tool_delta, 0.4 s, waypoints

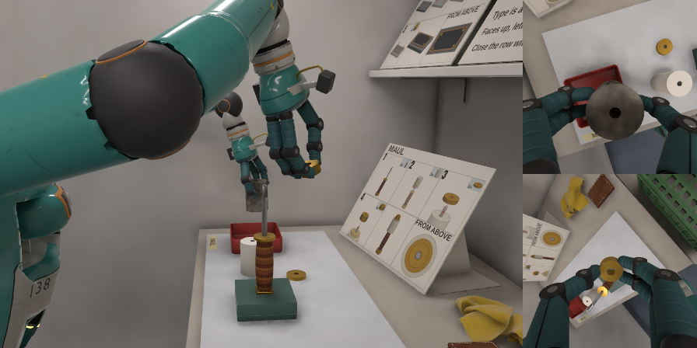R 70 123 690, 33 93 16, -53 32 -78, 21, tips 0 -20 145, 12 18 146, -12 18 146. L -5 285 1168, 33 94 -10, -25 -1 -97, 47, tips 0 38 135, 12 -25 129, -12 -27 129. Base. Camera 1247, 0 20 98, 100 0 0

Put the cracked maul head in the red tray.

R500500500500500500485t500521491i500483494m500484494 L471465547505501488485t500490497i500507496m500508496 B500500500
